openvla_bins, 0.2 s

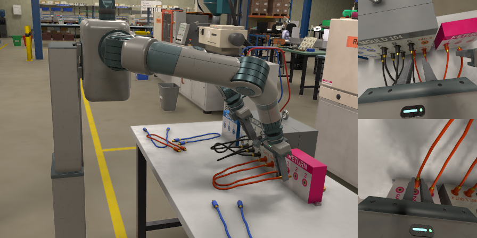R 417 229 1456, 29 88 37, -29 -28 91, 17. L 324 81 1612, 46 80 39, 29 27 -92, 32. Base. Camera 1544, 3 -96 -28

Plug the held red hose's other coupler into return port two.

135 128 130 128 128 128 0 128 128 128 128 128 128 64 128 128 128
